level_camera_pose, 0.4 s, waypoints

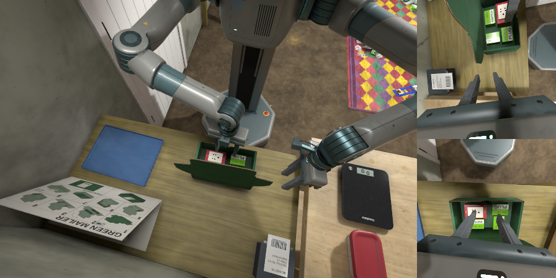R 47 777 313, 0 100 -4, 94 -2 -34, 61. L 244 725 179, -26 96 -9, 17 13 98, 40. Base. Camera 896, -3 91 42, 100 3 0
R512694328500600496594498466061 L561681295474596491517513598040 B500500500

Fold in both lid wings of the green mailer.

R479688334498599485569490428054 L561681295474596491517514598040
